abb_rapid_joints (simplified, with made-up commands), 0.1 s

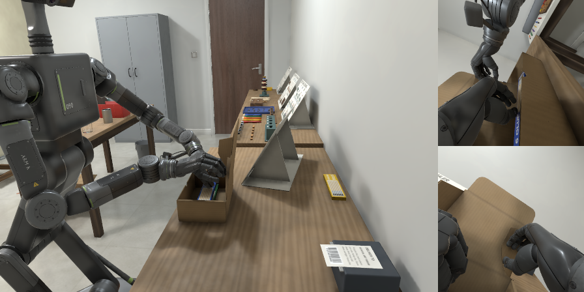R joints 13 10 -43 97 -64 -42 82, 534 -32 143, 80 10 -60, 60 -5 80, 24, tips 15 28 124, 21 66 125, 4 67 126, -13 67 121, -27 69 110. L joints 32 40 -59 91 100 -20 -87, 482 68 63, 54 -33 -78, -7 90 -43, 8, tips 14 -36 124, 21 -59 125, 4 -59 125, -13 -60 122, -27 -61 109. Torso joints 379. Base. Camera 657 -913 535, -13 94 -31, 99 12 -4
T_ROB_R: MoveAbsJ [13.1,10.5,-43.3,96.8,-63.6,-42.3,82.4], v10, fine, tool0;
T_ROB_R: g_MoveTo 23.8;
T_ROB_R: Set_thumb [14.8,27.7,123.8];
T_ROB_R: Set_index [21.3,66.0,125.4];
T_ROB_R: Set_middle [4.3,67.1,125.7];
T_ROB_R: Set_ring [-12.5,66.8,121.4];
T_ROB_R: Set_little [-27.3,69.1,109.6];
T_ROB_L: MoveAbsJ [31.9,39.8,-58.5,91.5,100.4,-19.8,-86.7], v10, fine, tool0;
T_ROB_L: g_MoveTo 7.7;
T_ROB_L: Set_thumb [14.3,-36.0,124.1];
T_ROB_L: Set_index [20.9,-58.7,125.1];
T_ROB_L: Set_middle [3.8,-58.7,125.2];
T_ROB_L: Set_ring [-12.7,-59.8,121.9];
T_ROB_L: Set_little [-27.2,-61.4,109.2];
Set_torso [378.9];
Set_base [0.0,0.0,0.0];

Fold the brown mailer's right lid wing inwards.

T_ROB_R: MoveAbsJ [9.9,21.1,-43.8,110.3,-45.2,-41.5,78.2], v600, fine, tool0;
T_ROB_R: g_MoveTo 26.4;
T_ROB_R: Set_thumb [14.8,26.9,123.9];
T_ROB_R: Set_index [21.3,70.0,126.4];
T_ROB_R: Set_middle [4.3,67.6,125.6];
T_ROB_R: Set_ring [-12.5,66.7,121.4];
T_ROB_R: Set_little [-27.2,68.9,109.6];
T_ROB_L: MoveAbsJ [31.2,39.4,-58.3,90.2,101.2,-20.4,-88.0], v100, fine, tool0;
T_ROB_L: g_MoveTo 28.9;
T_ROB_L: Set_thumb [23.6,-14.8,127.2];
T_ROB_L: Set_index [20.9,-58.8,125.1];
T_ROB_L: Set_middle [3.8,-58.5,125.5];
T_ROB_L: Set_little [-27.2,-61.3,109.2];
Set_base [0.1,0.0,0.0];
